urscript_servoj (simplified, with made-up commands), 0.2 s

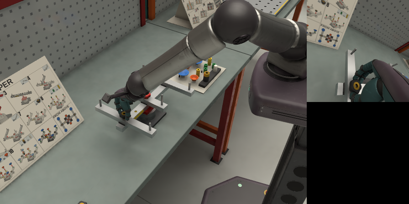R joints -58 63 -38 91 -7 26 88, 565 195 123, 0 0 -100, 75 -66 0, 26, tips 15 23 124, 24 65 126, 6 64 125, -10 43 56, -22 41 51. Torso joints 864. Base. Camera 165 952 909, 27 -71 -65, -94 -35 0
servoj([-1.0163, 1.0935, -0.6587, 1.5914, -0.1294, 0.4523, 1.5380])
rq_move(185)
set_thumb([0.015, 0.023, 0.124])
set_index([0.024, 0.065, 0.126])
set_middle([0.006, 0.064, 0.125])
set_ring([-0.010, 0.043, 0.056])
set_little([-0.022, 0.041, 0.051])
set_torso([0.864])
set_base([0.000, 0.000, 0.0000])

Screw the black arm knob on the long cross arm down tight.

servoj([-0.9720, 1.2343, -0.7070, 1.2582, 0.0981, 1.0538, 1.9367])
rq_move(224)
set_thumb([0.018, 0.044, 0.118])
set_index([0.022, 0.054, 0.123])
set_middle([0.006, 0.057, 0.122])
set_ring([-0.011, 0.043, 0.056])
set_little([-0.021, 0.041, 0.052])
set_torso([0.863])
set_base([0.000, 0.000, 0.0001])
